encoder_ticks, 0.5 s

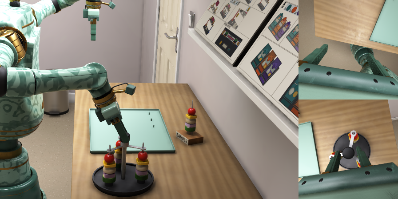R joints 119 93 -117 121 -128 74 10, 434 -441 163, 46 1 -89, 3 -100 0, 44. L joints 108 75 -75 124 163 -142 107, 347 342 303, 0 0 -100, 0 -100 0, 110. Torso joints 357. Base. Camera 312 -1795 771, 13 93 -34, 99 -12 5
3398,3104,712,3423,597,2885,2161,44,3271,2905,1194,3457,3901,437,3268,110,357,0,0,2048

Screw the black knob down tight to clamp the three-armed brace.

3380,3075,740,3328,776,2907,1775,43,3271,2904,1194,3456,3901,437,3268,110,357,0,0,2048
